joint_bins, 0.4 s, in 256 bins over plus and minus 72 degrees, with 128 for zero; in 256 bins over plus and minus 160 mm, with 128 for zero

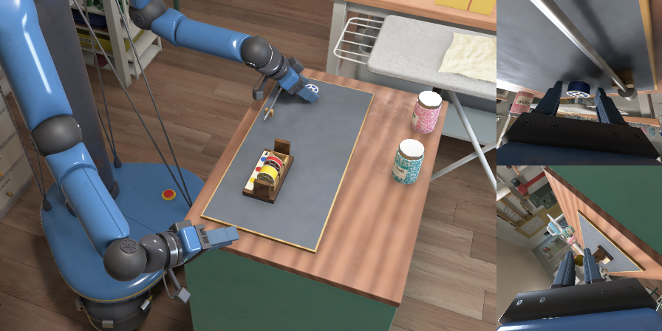R joints 26 16 73 69 -89 -156, 579 -228 117, 43 83 -36, -53 -9 -85, 20. L joints 4 -11 103 -34 -64 54, 461 355 31, 43 53 -73, -77 63 0, 62. Torso joints 629. Base. Camera 974 -796 1069, -36 58 -73, 85 52 0

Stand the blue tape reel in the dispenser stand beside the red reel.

128 128 128 128 128 128 1 128 128 127 128 128 128 107 128 128 128 128
